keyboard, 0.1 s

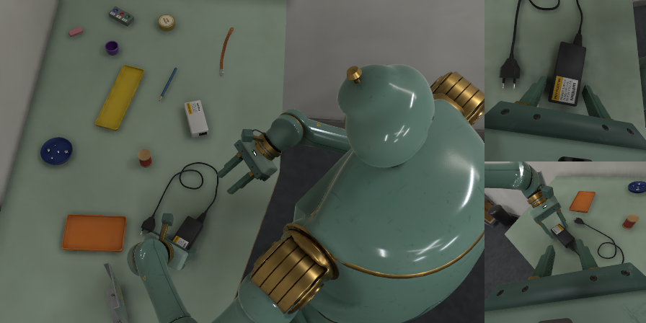R -7 1383 714, -71 57 -41, -50 0 87, 42. L -132 1527 599, 26 84 48, 87 1 -50, 70. Base. Camera 1551, 2 87 49, 100 -2 0

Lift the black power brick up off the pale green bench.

L> w1 x40
